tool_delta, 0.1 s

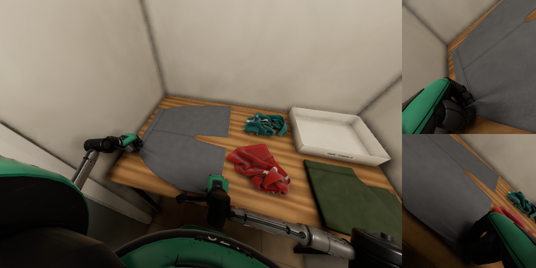R 35 571 179, -1 100 -1, 14 2 99, 0, tips 14 48 121, 18 59 125, 4 57 124, -12 54 122, -28 56 109. L -337 571 391, 0 100 6, -19 6 -98, 1, tips 19 -46 121, 23 -61 125, 4 -61 125, -12 -57 122, -27 -58 109. Base. Head 14 46. Camera 587, -1 76 65, 100 2 0

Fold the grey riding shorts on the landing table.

R500500501500500500500t506528483i502478491m501491496r500500500l500500500 L500501504499500500499t502472483i496523491m501510496r500501500l500500500 B500500500
